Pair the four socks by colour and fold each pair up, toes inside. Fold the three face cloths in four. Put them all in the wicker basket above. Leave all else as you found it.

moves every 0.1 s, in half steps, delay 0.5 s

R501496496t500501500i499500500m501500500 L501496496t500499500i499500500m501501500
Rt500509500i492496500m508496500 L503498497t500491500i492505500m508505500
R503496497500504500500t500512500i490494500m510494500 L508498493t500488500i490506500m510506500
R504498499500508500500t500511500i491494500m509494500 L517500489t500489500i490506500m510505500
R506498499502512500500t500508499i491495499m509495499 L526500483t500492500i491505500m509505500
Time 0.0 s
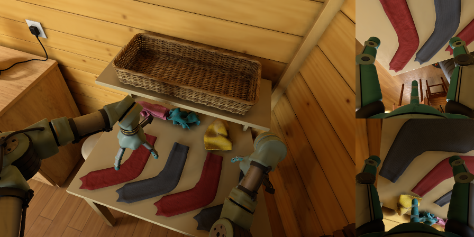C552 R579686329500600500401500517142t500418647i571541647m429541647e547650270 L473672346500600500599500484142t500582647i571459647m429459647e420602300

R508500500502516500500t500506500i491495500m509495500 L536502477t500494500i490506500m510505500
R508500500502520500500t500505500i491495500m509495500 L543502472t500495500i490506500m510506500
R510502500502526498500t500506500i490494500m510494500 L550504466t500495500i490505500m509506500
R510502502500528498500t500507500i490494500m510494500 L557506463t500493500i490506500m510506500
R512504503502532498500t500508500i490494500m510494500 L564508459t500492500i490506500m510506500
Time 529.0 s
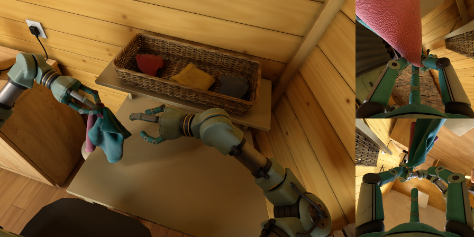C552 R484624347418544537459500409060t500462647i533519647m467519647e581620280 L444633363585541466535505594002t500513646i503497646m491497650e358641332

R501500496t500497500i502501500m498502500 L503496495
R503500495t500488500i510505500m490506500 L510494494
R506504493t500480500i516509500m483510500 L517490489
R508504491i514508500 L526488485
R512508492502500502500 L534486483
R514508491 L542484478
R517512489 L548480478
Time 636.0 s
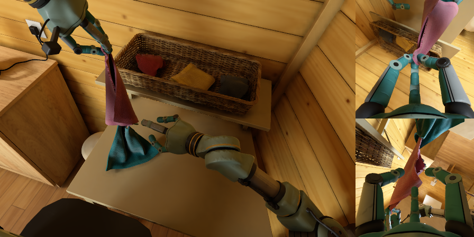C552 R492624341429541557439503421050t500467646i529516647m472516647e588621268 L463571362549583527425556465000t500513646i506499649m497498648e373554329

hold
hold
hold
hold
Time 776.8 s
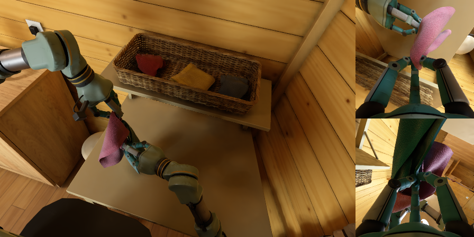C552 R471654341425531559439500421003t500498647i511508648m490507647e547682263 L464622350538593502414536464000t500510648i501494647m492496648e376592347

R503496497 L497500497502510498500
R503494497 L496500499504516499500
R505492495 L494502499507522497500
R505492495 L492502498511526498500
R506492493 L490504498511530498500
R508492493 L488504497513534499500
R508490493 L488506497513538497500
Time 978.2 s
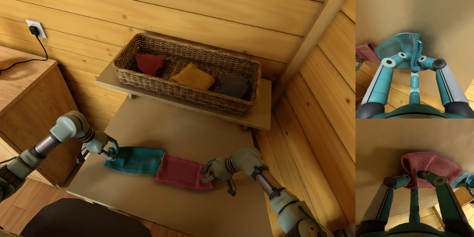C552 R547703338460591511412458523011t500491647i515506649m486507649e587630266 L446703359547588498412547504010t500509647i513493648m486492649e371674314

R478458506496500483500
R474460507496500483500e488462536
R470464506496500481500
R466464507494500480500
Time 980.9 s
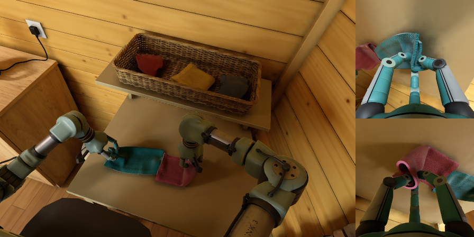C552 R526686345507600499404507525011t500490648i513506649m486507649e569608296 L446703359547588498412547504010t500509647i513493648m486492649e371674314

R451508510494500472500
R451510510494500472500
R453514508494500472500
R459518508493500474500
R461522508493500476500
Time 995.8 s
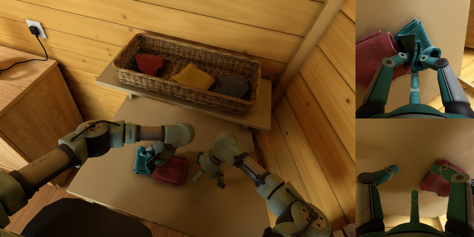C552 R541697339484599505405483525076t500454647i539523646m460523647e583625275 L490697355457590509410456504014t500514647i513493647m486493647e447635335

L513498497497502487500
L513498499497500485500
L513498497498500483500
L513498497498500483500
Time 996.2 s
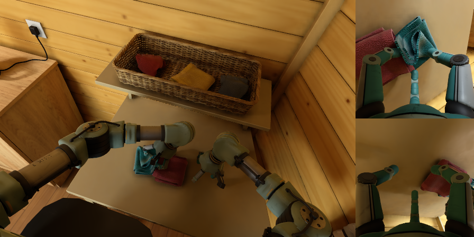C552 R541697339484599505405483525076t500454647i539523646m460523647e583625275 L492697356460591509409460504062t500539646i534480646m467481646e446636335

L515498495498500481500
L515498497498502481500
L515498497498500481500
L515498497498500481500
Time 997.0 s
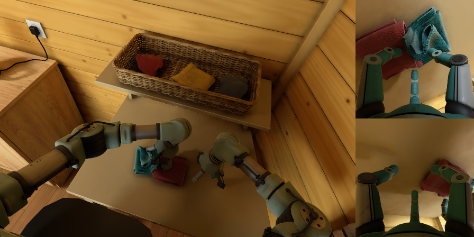C552 R541697339484599505405483525076t500454647i539523646m460523647e583625275 L497698355476597507403476505061t500538646i534481646m466480646e442639336

L515498497499500477500
L513498497498500479500
L509498498500500482500
L507498497499500485500
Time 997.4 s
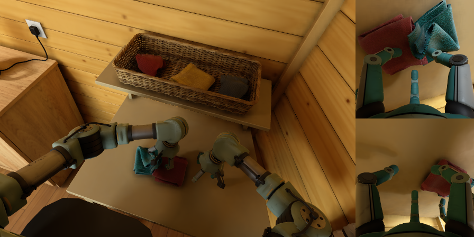C552 R541697339484599505405483525076t500454647i539523646m460523647e583625275 L500698355486599506401486506061t500538646i534481646m466480646e439642336

hold
hold
hold
hold
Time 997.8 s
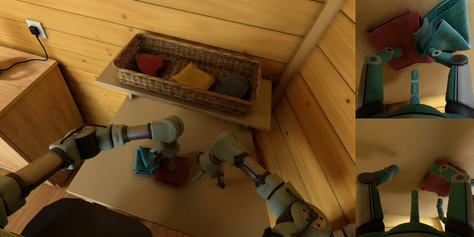C552 R541697339484599505405483525076t500454647i539523646m460523647e583625275 L504698355499600505400498506061t500538646i534481646m466480646e436645336

hold
hold
hold
hold
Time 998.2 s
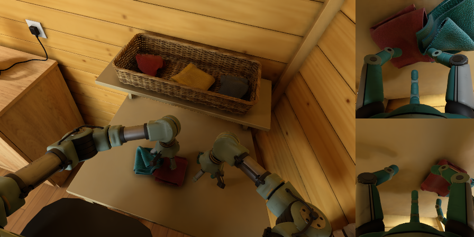C552 R541697339484599505405483525076t500454647i539523646m460523647e583625275 L505699355505600505400505506061t500538646i534481646m466480646e434647336

L498492500
L498488500
L498480500
L496476499
L496472501
L494470501
L490470498
L483468492
L476468489
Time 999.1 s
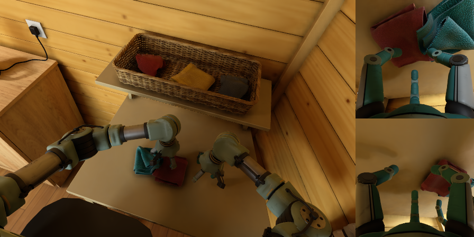C552 R541697339484599505405483525076t500454647i539523646m460523647e583625275 L505697355505600505400505506061t500538646i534481646m466480646e434646337

L470470485
L472474486
L476480487
L485486493
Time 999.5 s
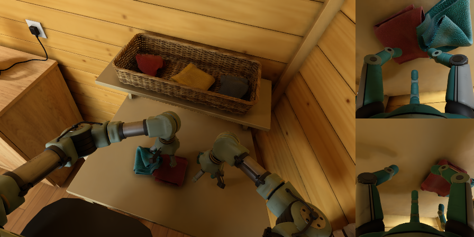C552 R541697339484599505405483525076t500454647i539523646m460523647e583625275 L504693355505600505400505506061t500538646i534481646m466480646e433643338

L491492494
hold
hold
hold
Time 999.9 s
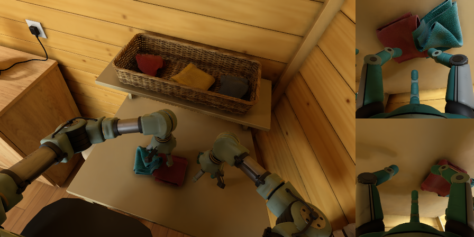C552 R541697339484599505405483525076t500454647i539523646m460523647e583625275 L501689353505600505400505506061t500538646i534481646m466480646e429641341

L492498498506500501500t500505500i504497500m496498500
L488498497511500504500t500510500i508495500m492495500
L478498497521500509500
L470496496528500512500t500505500m495497500
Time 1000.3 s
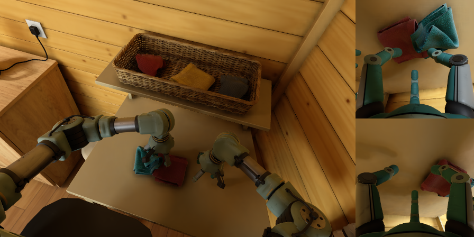C552 R541697339484599505405483525076t500454647i539523646m460523647e583625275 L499687352505600505400505506061t500538646i534481646m466480646e427640342

L462496496536498514500
L460498495539498517500
L458500495539498517500
L460498495537498516500
L466498497532500513500
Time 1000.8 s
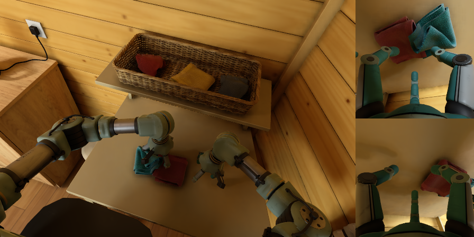C552 R541697339484599505405483525076t500454647i539523646m460523647e583625275 L498687352503599510400502506076t500547646i540477646m461477646e427639342

L472500498522500511500
L480512500513500507500e501512496
L487524503
L491538504
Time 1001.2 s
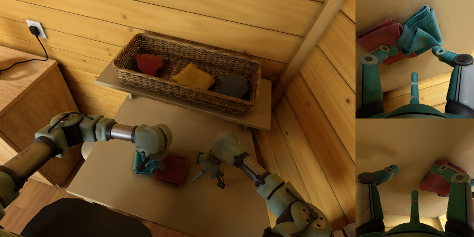C552 R541697339484599505405483525076t500454647i539523646m460523647e583625275 L491687353494595530400492505080t500548646i541476646m459476646e426636344

L494542507
L494538507
L495530505
L495520505
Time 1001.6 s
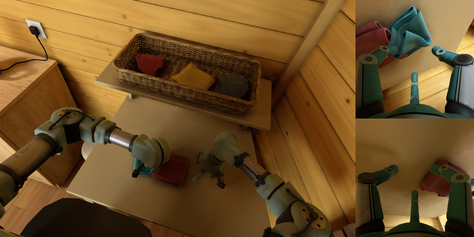C552 R541697339484599505405483525076t500454647i539523646m460523647e583625275 L486688353488589544401485503080t500548646i541476646m459476646e426633345

L495514503
hold
hold
hold
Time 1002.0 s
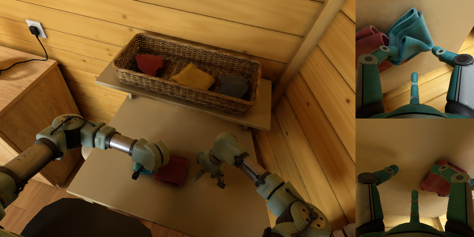C552 R541697339484599505405483525076t500454647i539523646m460523647e583625275 L486695354487588545401484503080t500548646i541476646m459476646e425639343

hold
L498498502
L501500504
L502502509
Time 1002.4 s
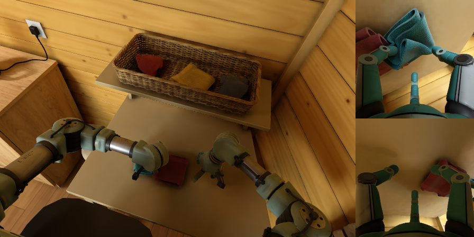C552 R541697339484599505405483525076t500454647i539523646m460523647e583625275 L485698355487588545401484503080t500548646i541476646m459476646e424642342

L503502513
L499502516
L494500517
L488498518
L486496519i500500501
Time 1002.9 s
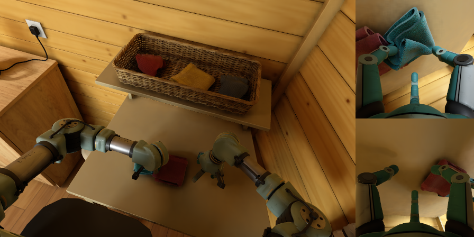C552 R541697339484599505405483525076t500454647i539523646m460523647e583625275 L485698356487588545401484503080t500548646i541476646m459476646e424642342

L488494518
L490490516
L493486513
L494486511
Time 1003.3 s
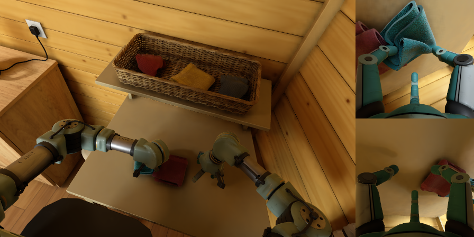C552 R541697339484599505405483525076t500454647i539523646m460523647e583625275 L485699359487588545401484503080t500548646i541476646m459476646e424643341

L497488505
Le500506498
hold
hold
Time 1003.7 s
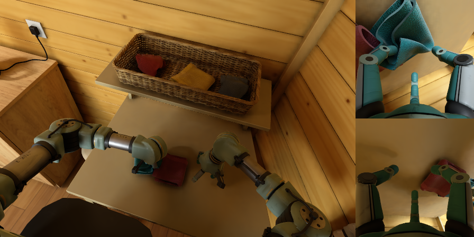C552 R541697339484599505405483525076t500454647i539523646m460523647e583625275 L484698362487588545401484503080t500548646i542476647m459476646e422643342

hold
hold
L494496501
L489496504
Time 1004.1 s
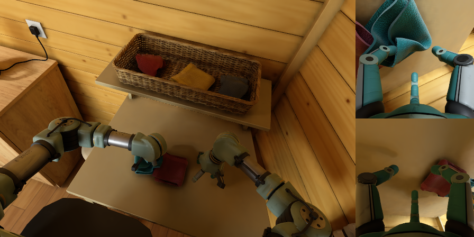C552 R541697339484599505405483525076t500454647i539523646m460523647e583625275 L484697363487588545401484503080t500548646i542476647m459476646e421642343

L486492507
L486490509
L488486508
L490484508
L492480507
L494476509
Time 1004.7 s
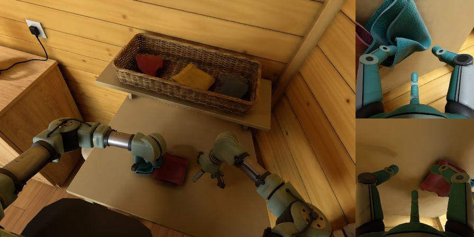C552 R541697339484599505405483525076t500454647i539523646m460523647e583625275 L483697363487588545401484503080t500548646i542476647m459476646e421643342

L497476512
L501476515
L506478518
L510480519
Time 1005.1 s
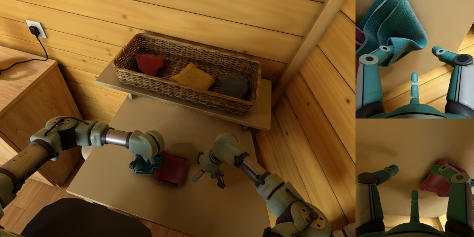C552 R541697339484599505405483525076t500454647i539523646m460523647e583625275 L481695365487588545401484503080t500548646i542476647m459476646e419641343

L509482516
L507486514
hold
hold
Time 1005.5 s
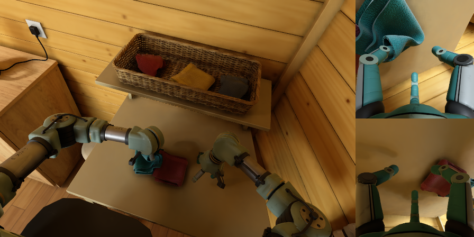C552 R541697339484599505405483525076t500454647i539523646m460523647e583625275 L481692367487588545401484503080t500548646i542476647m459476646e419639344

hold
hold
L498498502500496500500
L499498506500490500500
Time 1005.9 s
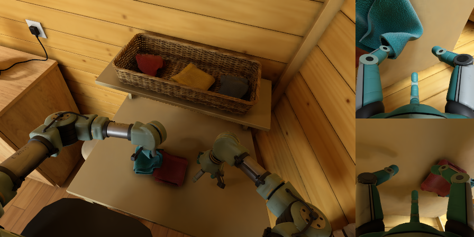C552 R541697339484599505405483525076t500454647i539523646m460523647e583625275 L483690370487588545401484503080t500548646i542476647m459476646e420637345

L502498511498482500500
L503498515498478498500
L502500517497474497500
L502502517497474497500
L502504517498474498500
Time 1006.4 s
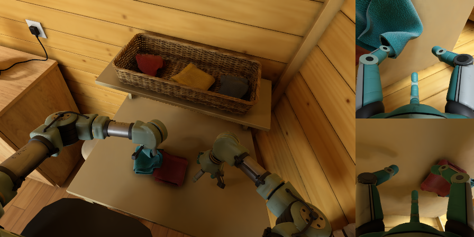C552 R541697339484599505405483525076t500454647i539523646m460523647e583625275 L483689371487588545401484502080t500548646i542476647m459476646e421637345

L502504517498476498500
L505506515498478498500
L505508513498478500500
L506512511498480500500
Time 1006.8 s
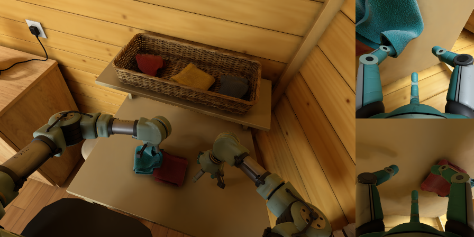C552 R541697339484599505405483525076t500454647i539523646m460523647e583625275 L484690373482589541402485490080t500548646i542476647m459476646e424636344

L506512510498482500500
L504510509498486498500
L503506505500490498500
L500502502
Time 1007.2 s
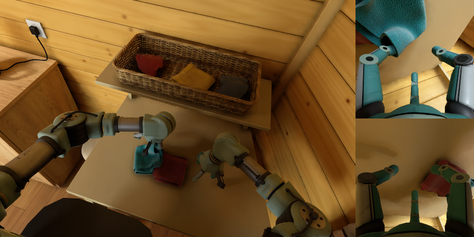C552 R541697339484599505405483525076t500454647i539523646m460523647e583625275 L485691376477590537404486476080t500548646i542476647m459476646e428635343

hold
hold
hold
L500502500498498500500
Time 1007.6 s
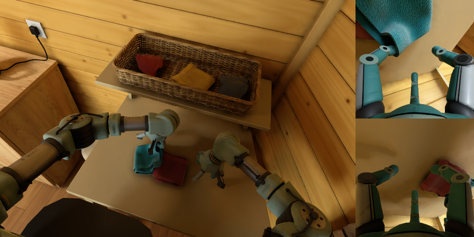C552 R541697339484599505405483525076t500454647i539523646m460523647e583625275 L486694378474590534407485467080t500548646i542476647m459476646e433636342

L501506504498494500500
L505512507498492500500
L506516510500492500500
L507520508
L507520506
L508518502
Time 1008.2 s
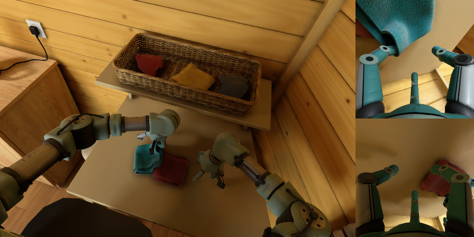C552 R541697339484599505405483525076t500454647i539523646m460523647e583625275 L486694379473590534407486465080t500548646i542476647m459476646e434636341

L510514500
L515508497
L520502492
L523498491
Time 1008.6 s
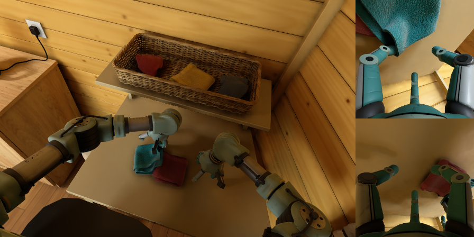C552 R541697339484599505405483525076t500454647i539523646m460523647e583625275 L488697380472591531409485461080t500548646i542476647m459476646e437637339

L525496487
L523492487
L522486484
L518480483
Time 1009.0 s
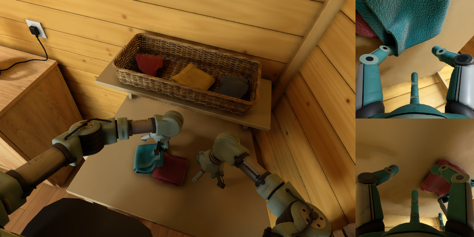C552 R541697339484599505405483525076t500454647i539523646m460523647e583625275 L490700381472591532409485461080t500548646i542476647m459476646e441638337

L512472480
L501462478
L491454476
L482454478
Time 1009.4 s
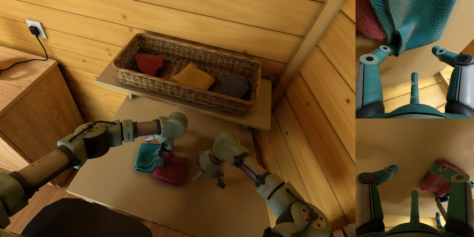C552 R541697339484599505405483525076t500454647i539523646m460523647e583625275 L494701380472591532409485461080t500548646i542476647m459476646e446637335

L482458480
L486470487
L491482492
hold
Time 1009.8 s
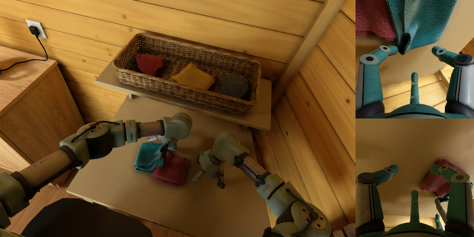C552 R541697339484599505405483525076t500454647i539523646m460523647e583625275 L497697377472591532409485461080t500548646i541476647m459476646e447636335

hold
hold
L491498494498508498500
L486500491497516497500
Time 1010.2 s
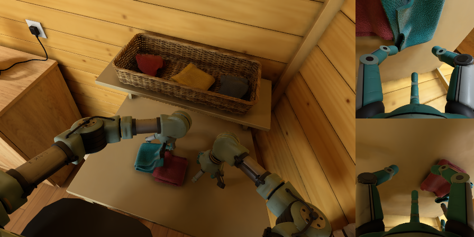C552 R541697339484599505405483525076t500454647i539523646m460523647e583625275 L495690374472591532409486461080t500548646i541476647m459476646e443634338

L477504485494528499500
L472506480492534498500
L470510477492534498500
L474512478494528499500
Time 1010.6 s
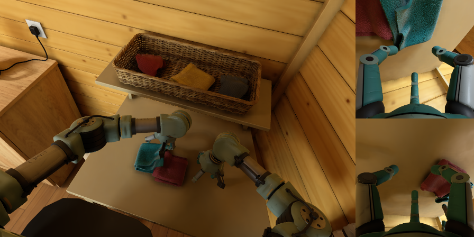C552 R541697339484599505405483525076t500454647i539523646m460523647e583625275 L495690374472591532409485461080t500548646i541476647m459476646e443633338

L479516481496518499500
L485518484
L488522487
L490522490
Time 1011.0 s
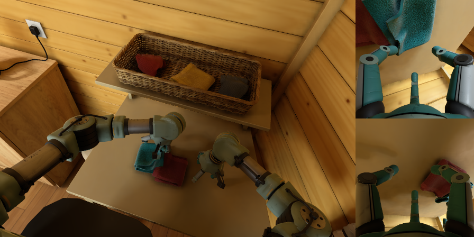C552 R541697339484599505405483525076t500454647i539523646m460523647e583625275 L492691372478592533404485476080t500548646i541476647m459476646e436635340

L491522492
L493516492
L495512493
L496508491
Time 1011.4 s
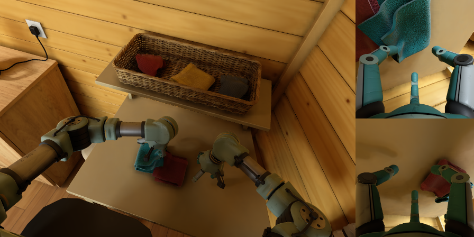C552 R541697339484599505405483525076t500454647i539523646m460523647e583625275 L489694369482593533402486487080t500548646i541476647m459476646e430639341

L496504489
L495502487
L495498485
L496496483
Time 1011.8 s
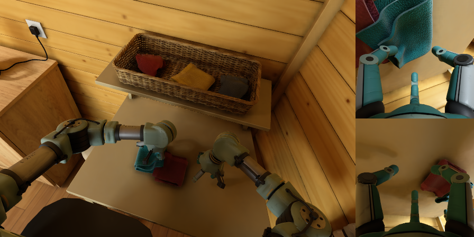C552 R541697339484599505405483525076t500454647i539523646m460523647e583625275 L488698368482593533402485486080t500548646i541476647m459476646e429641341

L496496481
L494496480i500500499
L494496480
L494494480i501499499e498506498
